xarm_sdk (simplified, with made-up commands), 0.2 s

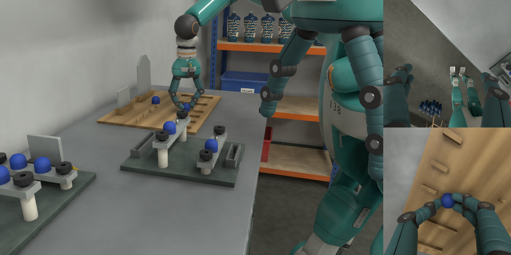R 338 -450 883, -1 -1 -100, 98 -18 -1, 18, tips 0 -18 145, 12 17 146, -12 17 146. L 508 232 1074, 0 0 -100, 0 -100 0, 126, tips 0 75 145, 12 -74 147, -12 -74 147. Base. Camera 736 435 1180, -40 -84 -36, -91 42 2
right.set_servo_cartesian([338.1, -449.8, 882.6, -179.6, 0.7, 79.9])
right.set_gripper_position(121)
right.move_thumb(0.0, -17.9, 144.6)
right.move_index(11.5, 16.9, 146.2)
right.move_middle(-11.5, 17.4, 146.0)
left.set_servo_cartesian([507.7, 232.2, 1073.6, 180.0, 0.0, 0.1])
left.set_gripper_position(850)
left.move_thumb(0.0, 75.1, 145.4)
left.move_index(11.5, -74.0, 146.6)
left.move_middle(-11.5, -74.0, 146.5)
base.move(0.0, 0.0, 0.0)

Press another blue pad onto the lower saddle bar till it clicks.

right.set_servo_cartesian([338.1, -449.8, 883.6, -179.6, 0.7, 79.9])
right.set_gripper_position(7)
right.move_thumb(0.0, 5.9, 132.9)
right.move_index(11.5, -0.7, 138.3)
right.move_middle(-11.5, -0.3, 138.1)
left.set_servo_cartesian([507.7, 232.1, 1073.5, 179.9, 0.0, 0.1])
base.move(0.1, -0.1, 0.0)
